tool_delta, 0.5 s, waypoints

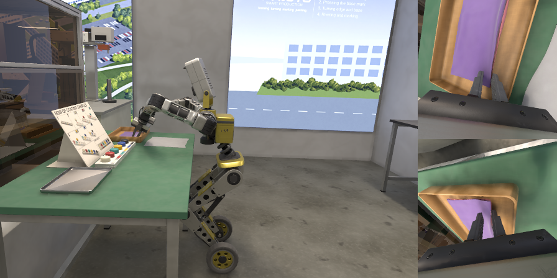R -476 429 2099, -40 86 -31, 90 43 4, 19. L -467 428 1891, -44 85 28, 89 44 5, 19. Base. Camera 460, 1 22 98, 100 -5 0

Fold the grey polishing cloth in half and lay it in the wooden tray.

R499501499501501499503 L500501499501500500503 B500500500
